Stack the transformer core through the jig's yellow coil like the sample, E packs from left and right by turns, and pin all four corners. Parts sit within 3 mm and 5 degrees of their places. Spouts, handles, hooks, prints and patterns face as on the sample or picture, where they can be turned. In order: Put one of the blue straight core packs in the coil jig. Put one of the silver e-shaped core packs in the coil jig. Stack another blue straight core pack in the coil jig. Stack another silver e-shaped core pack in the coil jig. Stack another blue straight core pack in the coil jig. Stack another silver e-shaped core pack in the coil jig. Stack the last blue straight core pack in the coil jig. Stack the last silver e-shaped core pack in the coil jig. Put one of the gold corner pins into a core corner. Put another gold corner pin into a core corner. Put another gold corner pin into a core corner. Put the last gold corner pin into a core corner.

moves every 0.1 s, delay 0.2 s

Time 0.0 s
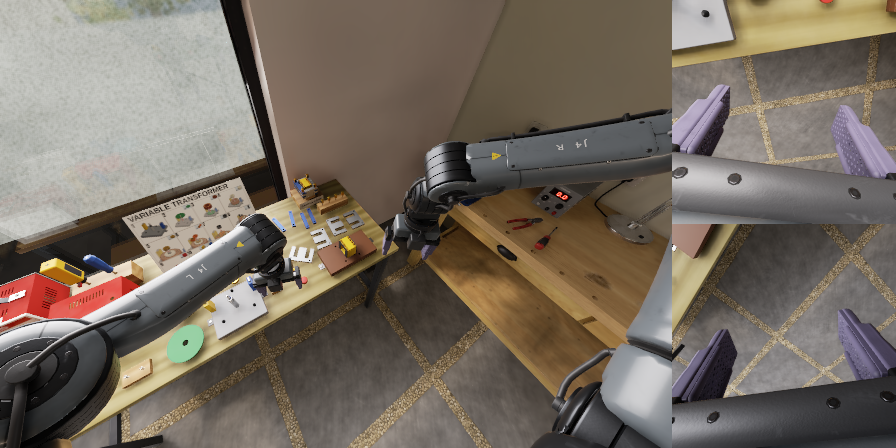C552 R546633328500600501599500487094e607530301 L460664315501600501598499521094e433565252 E469552

hold
B500499503
B498496511
B497493521
B495489532
B494486541
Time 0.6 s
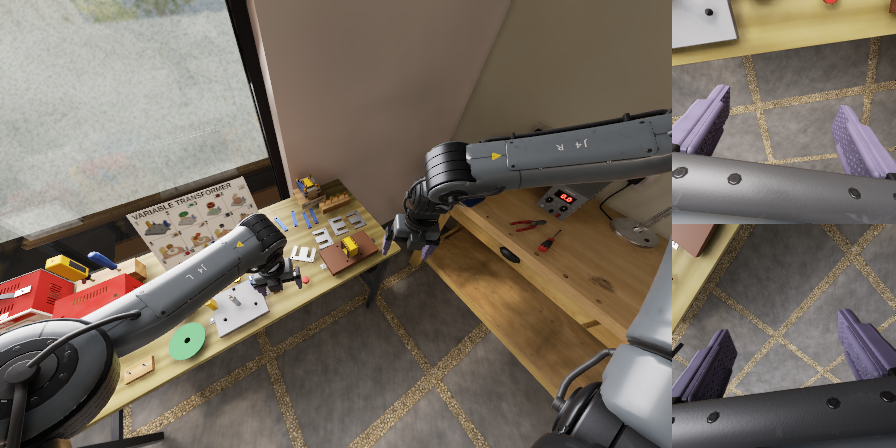C552 R547633328500600501599500487094e607530301 L460664315501600501598499521094e433565252 E469552

B493483550
B492480558
B491478565
B491476570
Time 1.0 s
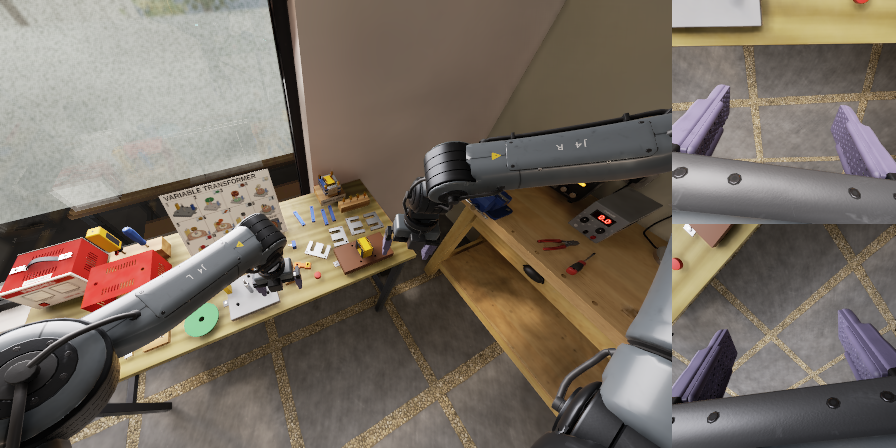C552 R546633328500600501599500487094e607530301 L460664315501600501598499521094e433565252 E469552

B490475573
B490474576
B490474577
B490474577
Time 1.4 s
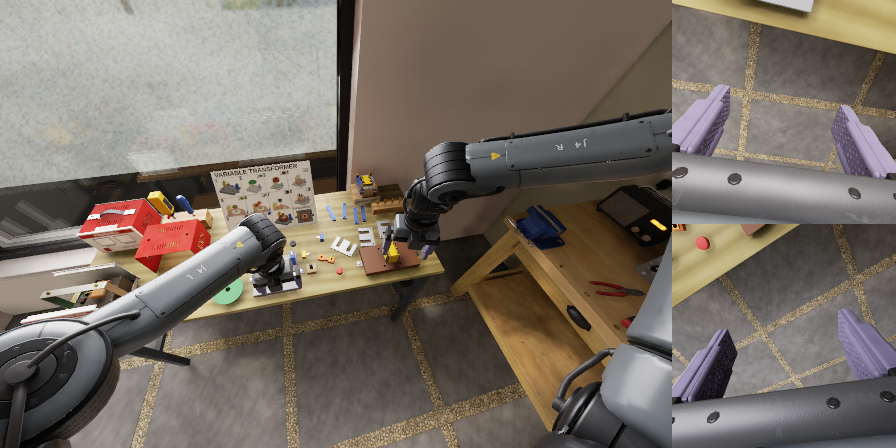C552 R546633328500600500599500487094e607530301 L460664315501600501598499521094e433565252 E469552

B490474575
B491475571
B491477566
B492479561
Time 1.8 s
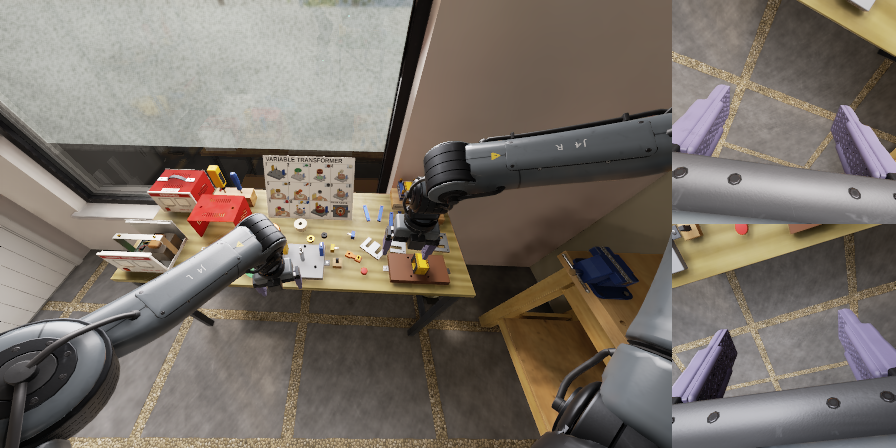C552 R547633328500600500599500487094e607530301 L460664315501600501598499521094e433565252 E469552

B493482554
B494485545
B495488535
B496491526
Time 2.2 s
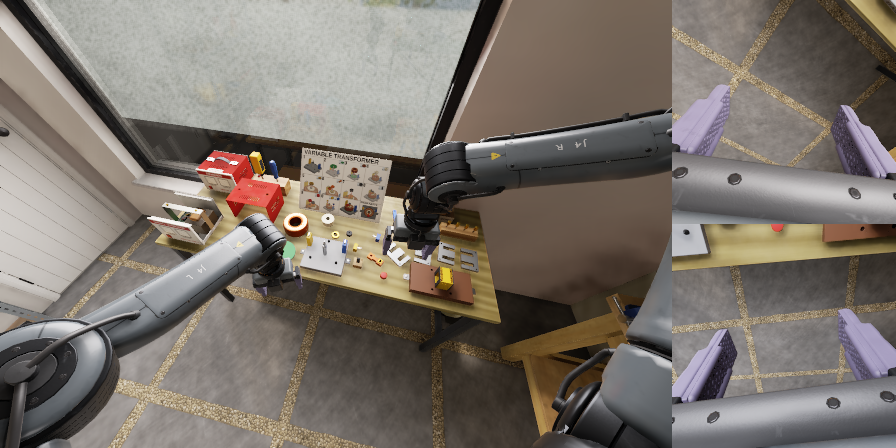C552 R546633328500600500599500487094e607530301 L460664315501600501598499521094e433565252 E469552

B497495516
hold
hold
hold
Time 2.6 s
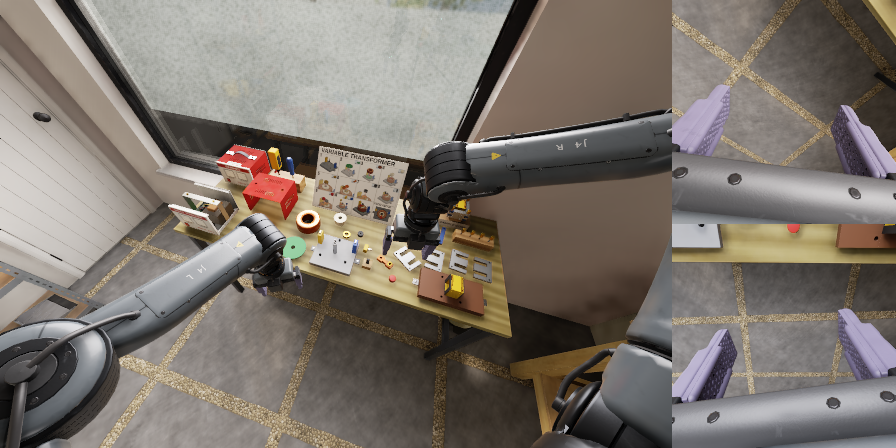C552 R546633328500600501599500487094e607530300 L460664315501600501598499521094e433565252 E469552

hold
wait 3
R498501502501499502500
R497503504502497504500
R496504504502496505500e510511500
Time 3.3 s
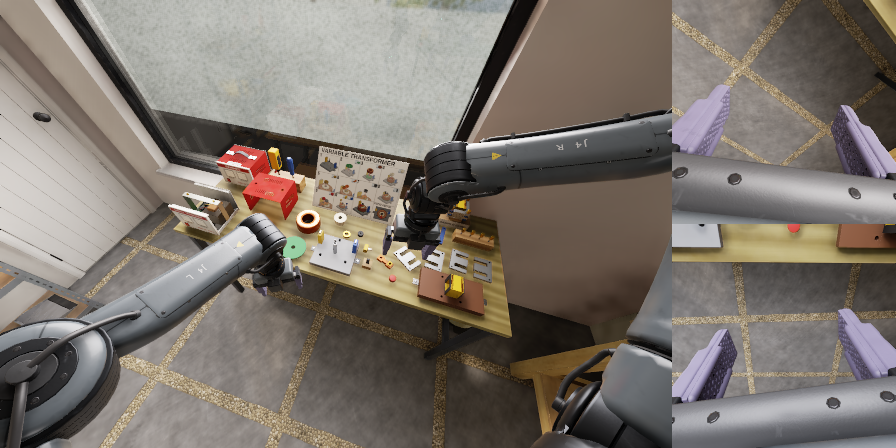C552 R546633328499600501599501488094e608530300 L460664315501600501598499521094e433565252 E469552

R494505506503496506500e513516501
R492506508504495507500e515519501
R492506510505495509500e517522499
R492506512507494510500e522525496
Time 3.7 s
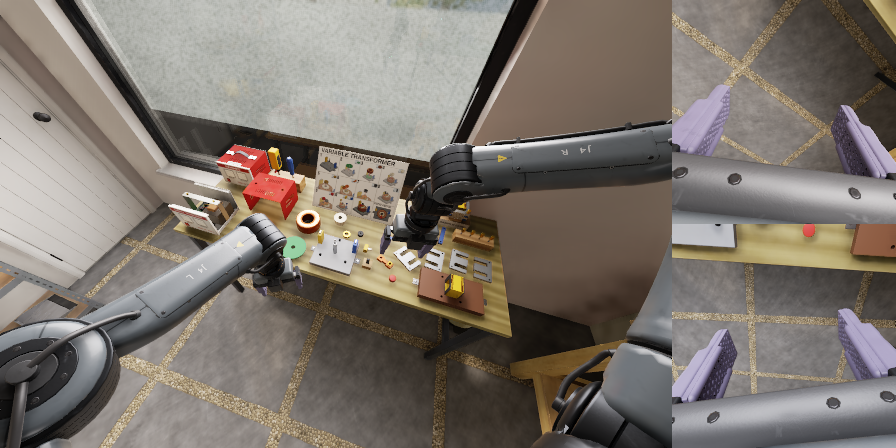C552 R544635331491599505599509494094e613536301 L460664315501600501598499521094e433565252 E469552

R493506514509494510500e523528495
R493505516510495510500e525532493
R494504518511496510500e525536491
R497504519512497510500e524537488
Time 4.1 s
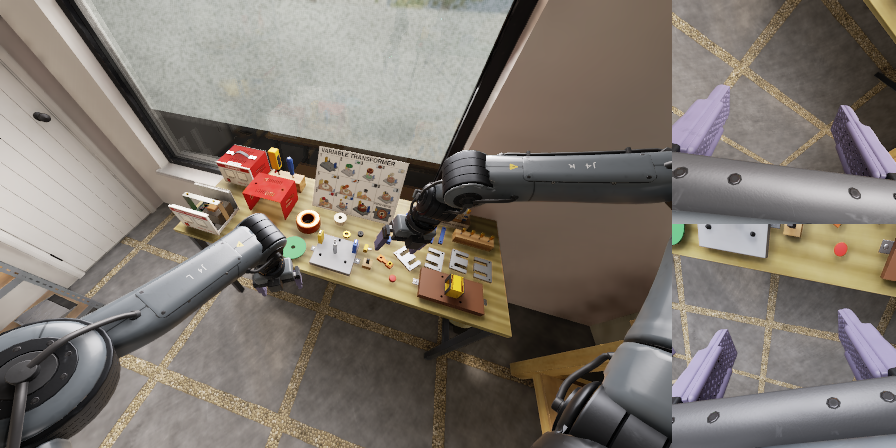C552 R540638337475596514597524505094e623549299 L460664315501600501598499521094e433565252 E469552

R501504520513498509500e525539484
R505503522515500508500
R509503523515502507500
R515503522515504505500
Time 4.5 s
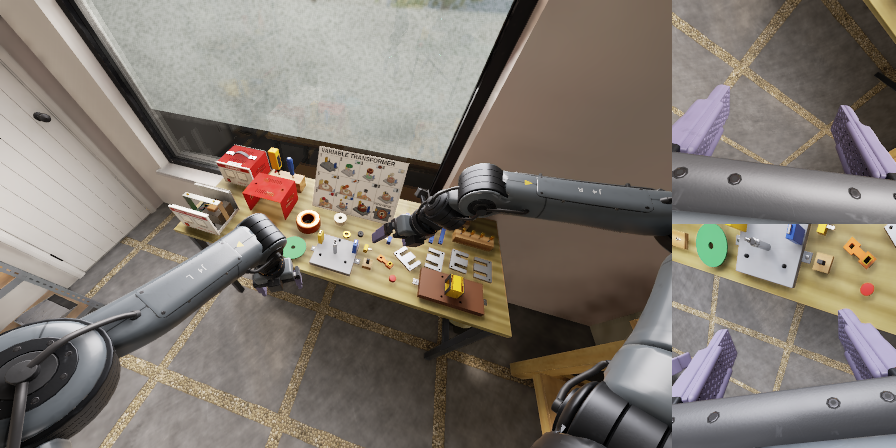C552 R540639345461587530592536515094e634566292 L460664315501600501598499521094e433565252 E469552

R521504521515506503500e517545471
R526505520514507501500e514542469
R533507517513509498500
R536508514512511496500
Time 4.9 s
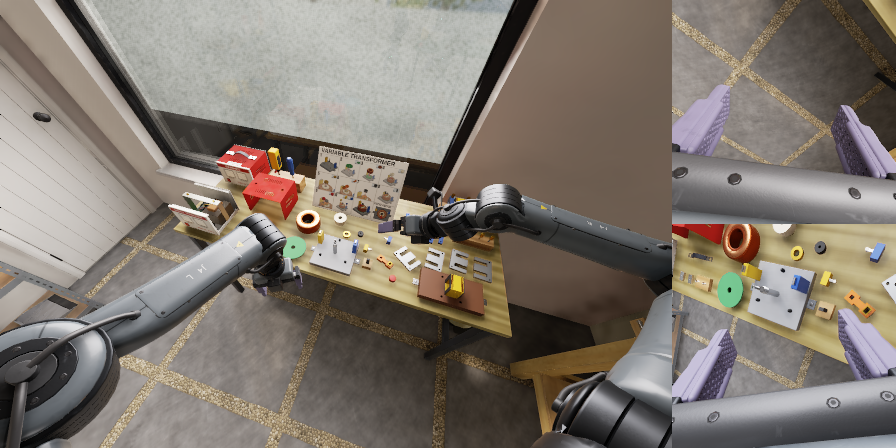C552 R548641355459575552591538517094e641585280 L460664315501600501598499521094e433565252 E469552

R540511510510512495500e505539463
R544513505508512494500e501539461
R545516500505512493500e499534462
R545517496503512492500e496529464
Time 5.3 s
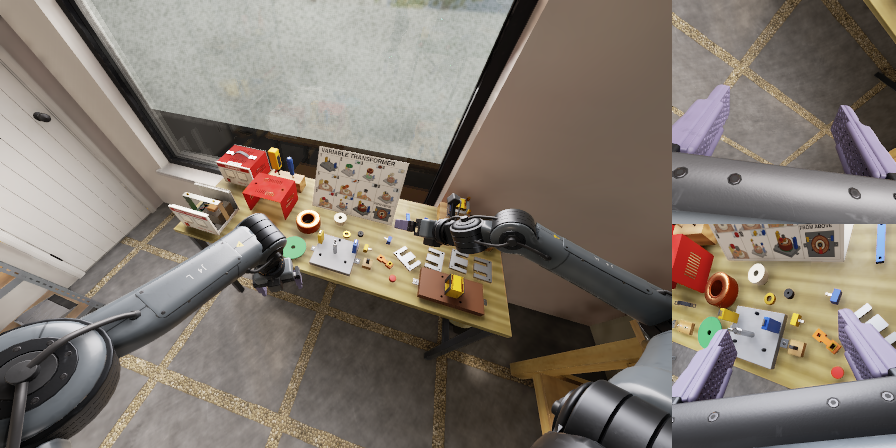C552 R565645361473567569595531507094e644603263 L460664315501600501598499521094e433565252 E469552

R545517492502512491500e494527464
R543517489500512491500e493524467
R539518486498511492500e493520470
R535517484498510493500e492516471
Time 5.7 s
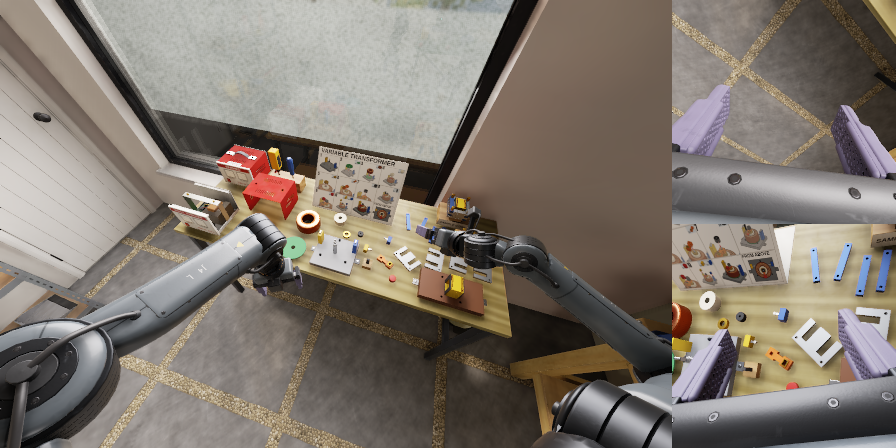C552 R585653358495566575598518491094e641615247 L460664315501600501598499521094e433565252 E469552

R532516483497509493500e491515475
R527514484497508494500e491513480
R522511486497507495500e493510483
R517509487497505496500e494506487
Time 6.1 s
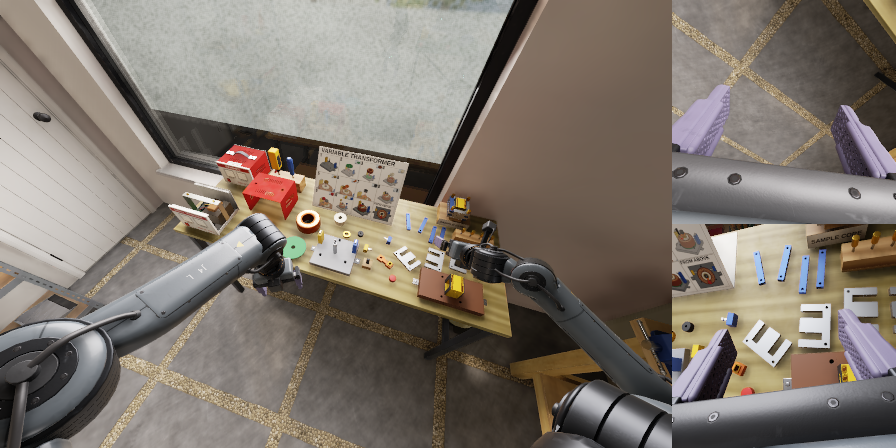C552 R600660351513569572597507476094e638622236 L460664315501600501598499521094e433565252 E469552

R512507490497503497500e495504490
R507504494498502498500e497503494
R503501498e499502498
hold
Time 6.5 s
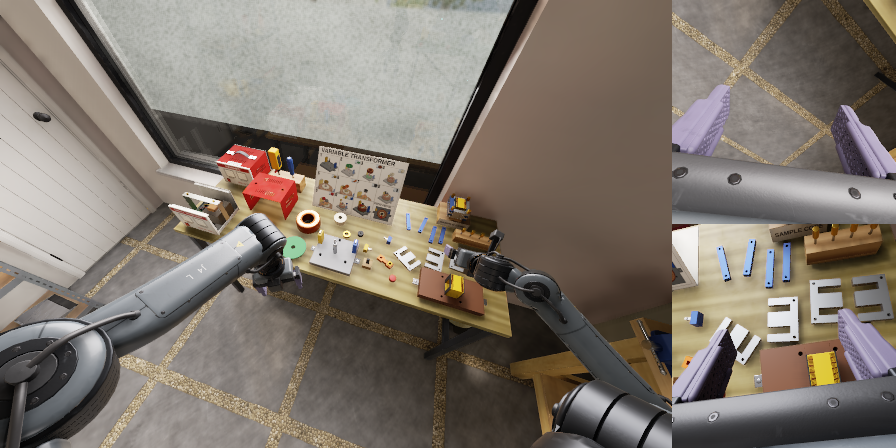C552 R607664346521571567595500469094e636624231 L460664315501600501598499521094e433565252 E469552

hold
hold
R500504500e500503500 L500503500e500503500
R500511500e500510500 L500511500e500511500
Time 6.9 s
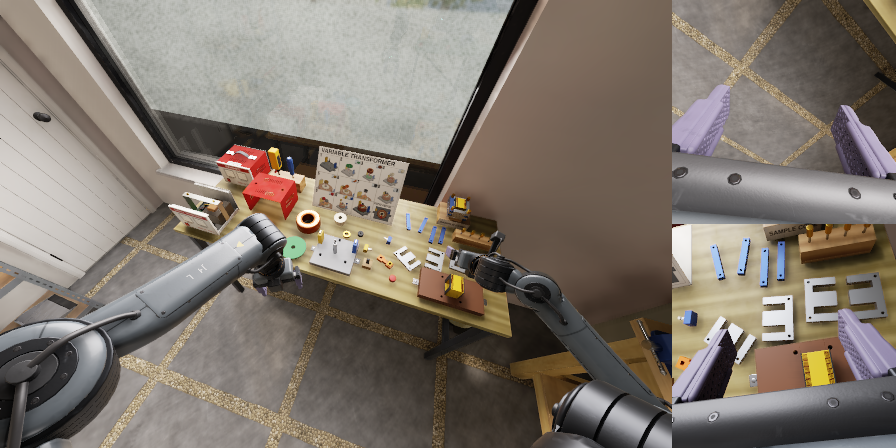C552 R608664346522571567595500469094e636624231 L460664315501600501598499521094e433565252 E469552

R500519500e501516500 L500519500e500518500
R500523500e502518500 L500523500e500522500
R500523500e502518499 L500523500e500522500
R500520500e500519499 L500519500e500519500
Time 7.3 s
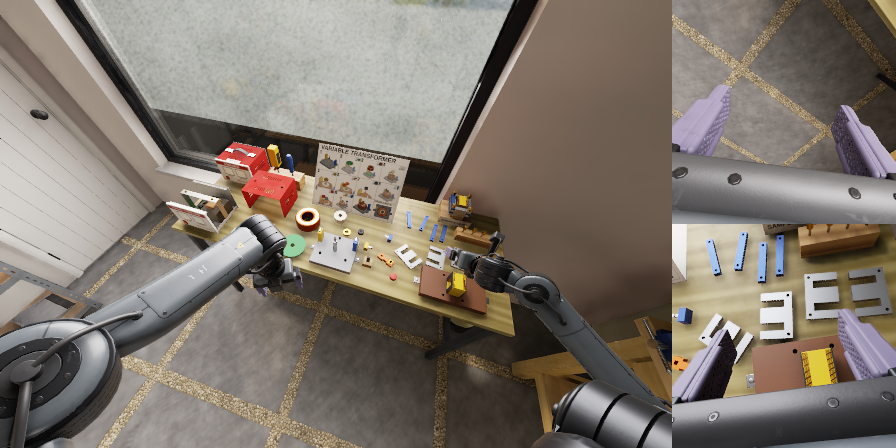C552 R608665346522571567595500469094e636623231 L460665315501600501598499521094e433565252 E469552

R500513500e498522500 L500513500e499515499
Re498514501
hold
R500500501
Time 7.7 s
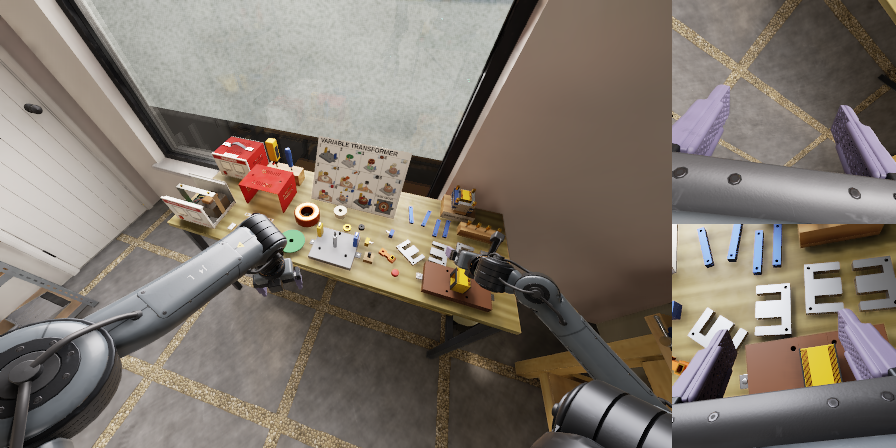C552 R608664346522571567595500469094e636624231 L460664315501600501598499521094e433564252 E469552

hold
hold
E496500
E476500
E446500
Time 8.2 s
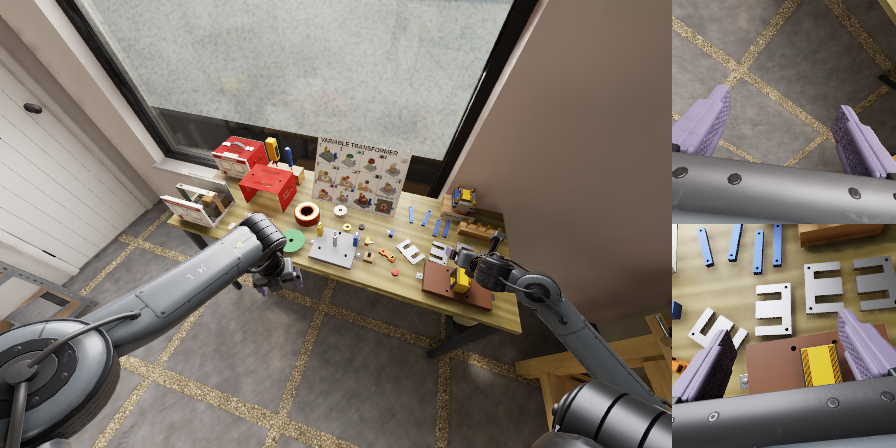C552 R607664346522571567595500469094e636624231 L460664315501600501598499522094e433565252 E469552

E419500
E410500
E422500
E450500
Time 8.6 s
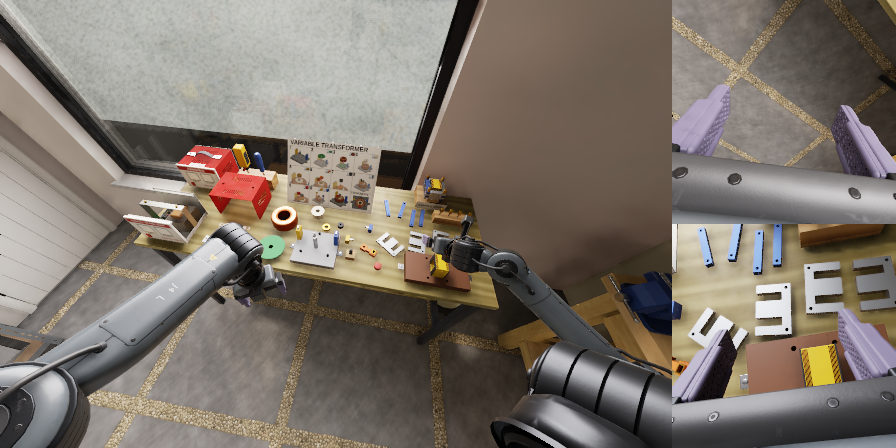C552 R584664364509571570599500487094e633624256 L445664306500600501592499539094e430565239 E458552

hold
hold
hold
hold
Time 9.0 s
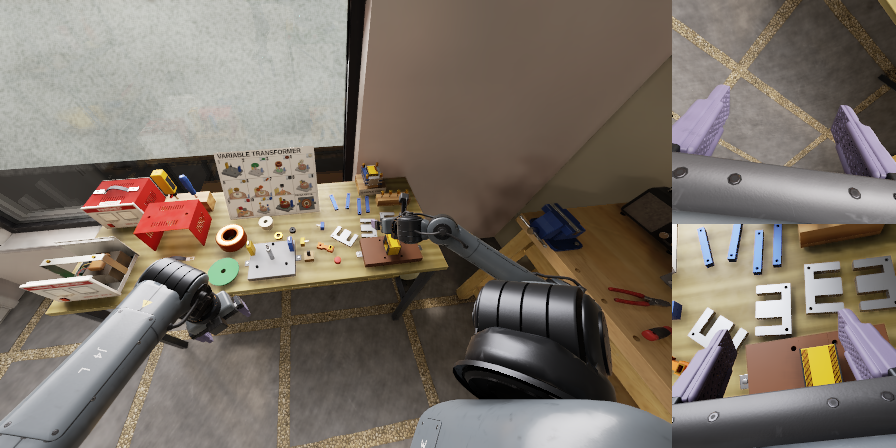C552 R546664382490571570599500514094e622624291 L427664289500600501578499562094e431565220 E442552

hold
hold
R496505509501501500460
R491510519502502500460
R486514529503503500460
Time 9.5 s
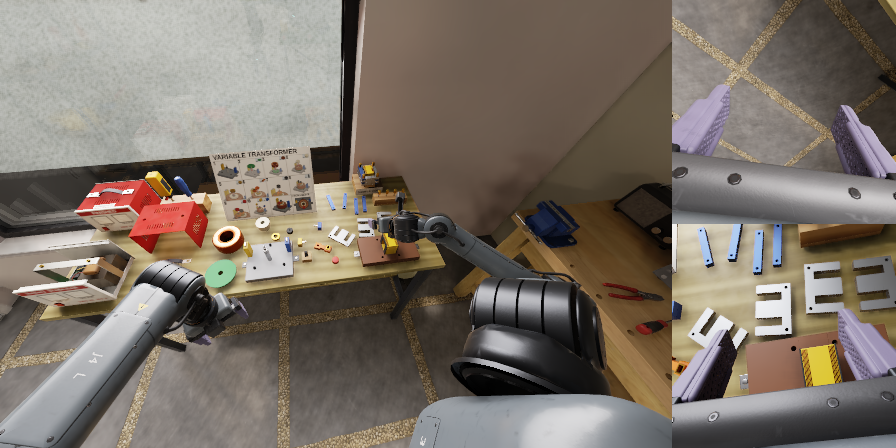C552 R544665383490571570599500514094e621624294 L427664288500600501578499563094e431565219 E442552

R483518535504504501500
R483520538504504501460
R483521538504503500465
R483521537505503500500e473499532
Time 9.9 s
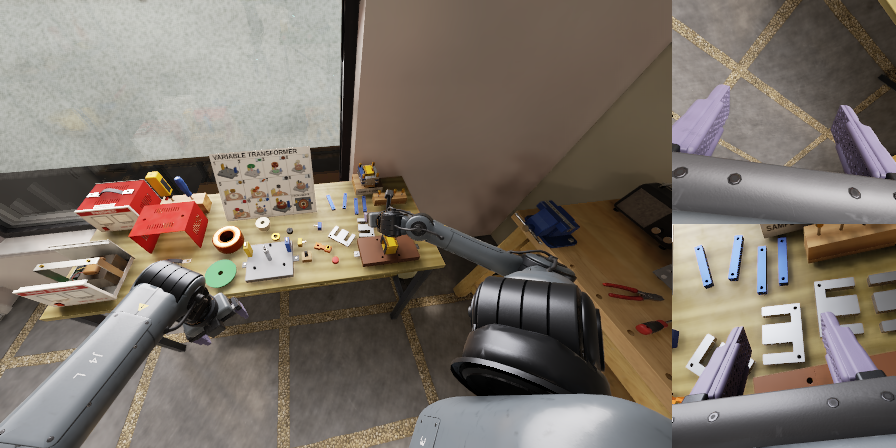C552 R537673398494567574600500508051e615620309 L426664288500600501578499563094e431565219 E442552

R483520536505504501500
R484521534504504501500
R485521532503503500500
R486522529503502500500
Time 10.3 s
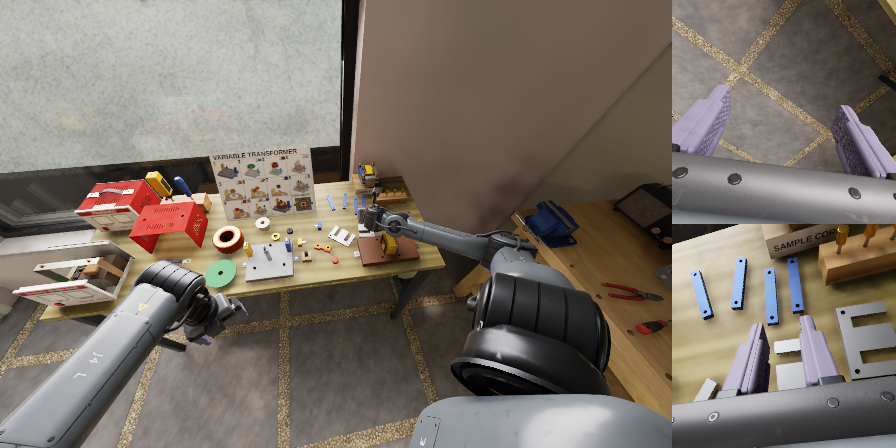C552 R530681412498562578600500503030e605621319 L426664288500600501578499563094e431565219 E442552

R488523524503502501500
R492519513
R496515504
R498509500500500500500
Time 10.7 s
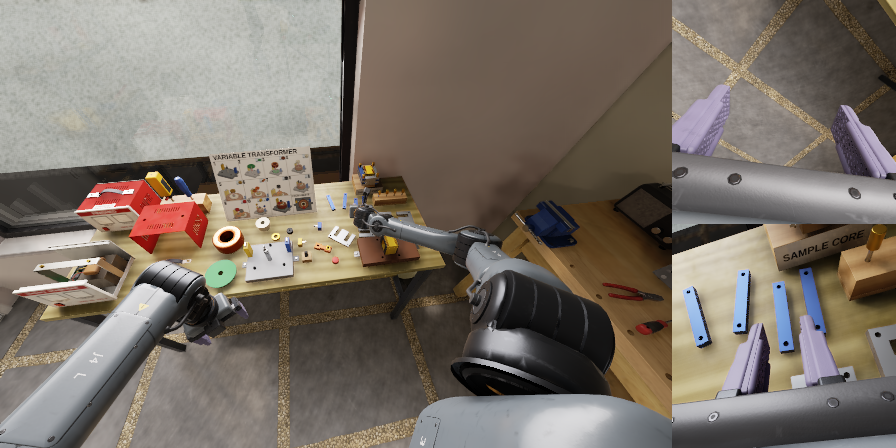C552 R525691425500559581600500499030e589626326 L426664288500600501578499563094e431565219 E442552

R499503500
hold
hold
R500507501
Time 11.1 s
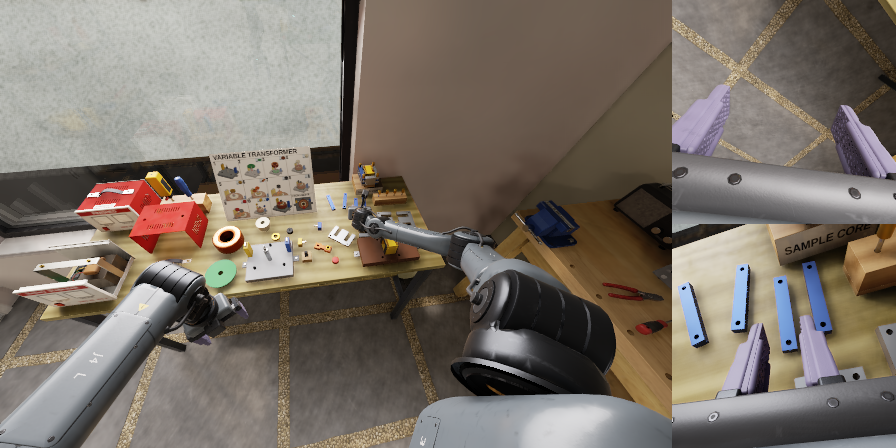C552 R524694425501558581600500499030e587627326 L426664288500600501578499563094e431565219 E442552

R500514503
R499516503
R500515503
R500513502
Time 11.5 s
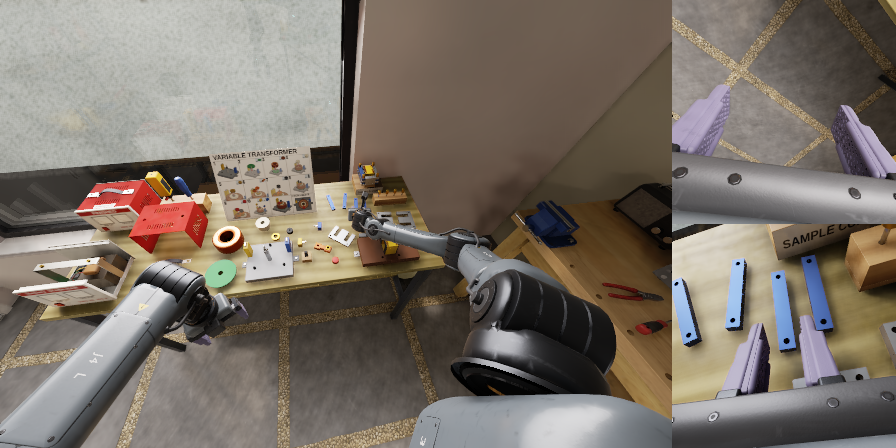C552 R524699426500559581600500499030e584628325 L426664288500600501578499563094e431565219 E442552

R500510501
R500505500
hold
hold
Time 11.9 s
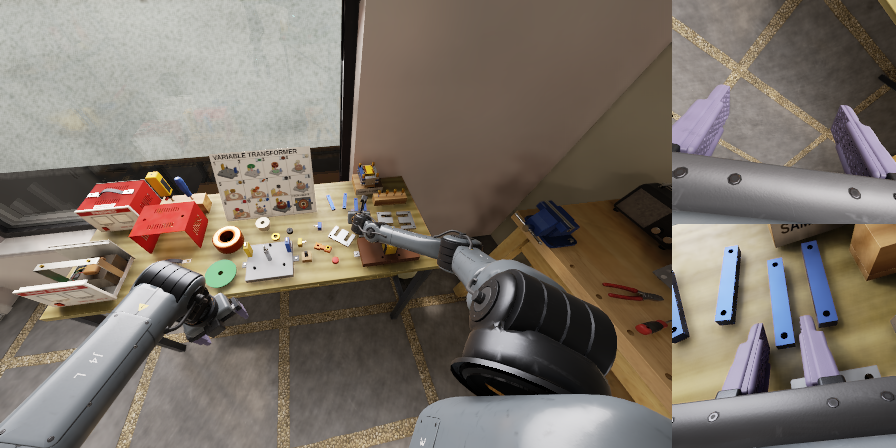C552 R525703427500559581600500499030e582630325 L426664288500600501578499563094e431565219 E442552

R500500500500500500470
hold
hold
hold
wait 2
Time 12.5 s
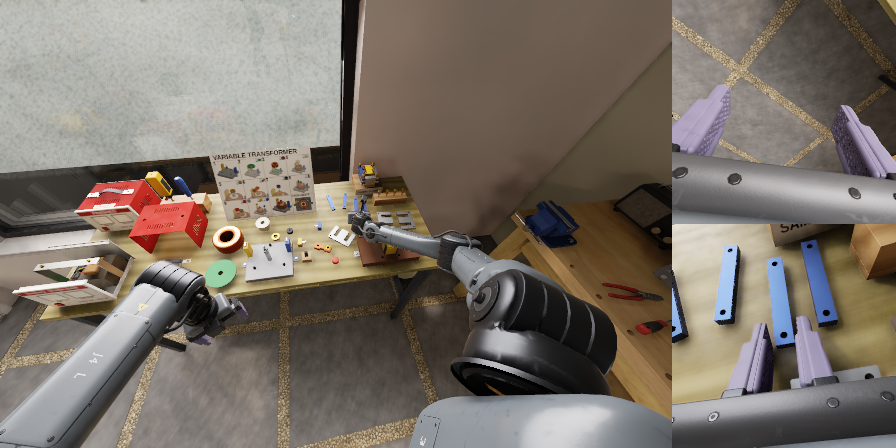C552 R525703427500559581600500499017e581630325 L426664288500600501578499563094e431565219 E442552

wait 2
R500491500
R500481500
R503469498e520490501
R506461494500499500500e528487499
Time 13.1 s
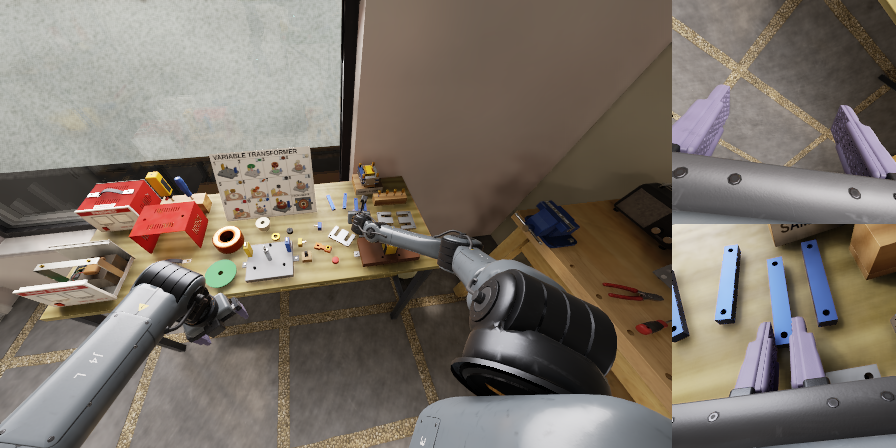C552 R525700427500559581600500499016e584628326 L426664288500600501578499563094e431565219 E442552

R513460486
R520463478500499500500
R525471470500498500500
R529479465501497500500e544478481
